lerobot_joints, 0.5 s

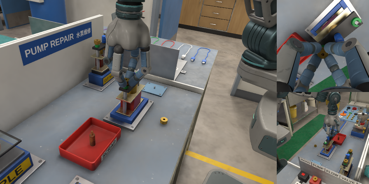R joints 7 -59 26 85 -1 69 -141, 486 318 141, 0 0 -100, -97 -24 0, 15, tips 0 -17 157, 17 0 157, 0 17 157, -17 0 157. Torso joints 538. Camera 186 699 408, 47 -70 -54, -80 -60 7
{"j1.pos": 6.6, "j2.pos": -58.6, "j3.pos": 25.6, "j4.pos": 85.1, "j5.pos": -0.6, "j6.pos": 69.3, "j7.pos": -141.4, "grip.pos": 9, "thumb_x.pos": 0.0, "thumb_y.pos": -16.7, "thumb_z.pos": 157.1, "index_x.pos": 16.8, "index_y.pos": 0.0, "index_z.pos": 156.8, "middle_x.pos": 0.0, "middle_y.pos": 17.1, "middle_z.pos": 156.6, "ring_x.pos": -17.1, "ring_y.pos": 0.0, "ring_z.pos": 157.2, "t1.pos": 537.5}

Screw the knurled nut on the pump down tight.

{"j1.pos": 2.6, "j2.pos": -53.6, "j3.pos": 23.4, "j4.pos": 88.3, "j5.pos": -0.5, "j6.pos": 68.3, "j7.pos": -73.6, "grip.pos": 0, "thumb_x.pos": 0.0, "thumb_y.pos": -1.7, "thumb_z.pos": 148.8, "index_x.pos": -4.6, "index_y.pos": 0.0, "index_z.pos": 144.3, "middle_x.pos": 0.0, "middle_y.pos": -2.7, "middle_z.pos": 144.7, "ring_x.pos": 6.4, "ring_y.pos": 0.0, "ring_z.pos": 143.4, "t1.pos": 537.0}
